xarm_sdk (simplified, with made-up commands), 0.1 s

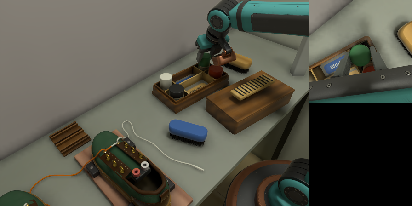R 564 -72 91, 35 -19 -92, -47 -88 0, 44. Camera 128 693 629, 51 -54 -67, -75 -66 -4
arm.set_servo_cartesian([563.8, -72.4, 91.1, -179.9, -23.2, -28.2])
arm.set_gripper_position(341)

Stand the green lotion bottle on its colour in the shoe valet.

arm.set_servo_cartesian([564.0, -71.8, 80.0, -179.9, -23.2, -28.2])
arm.set_gripper_position(312)
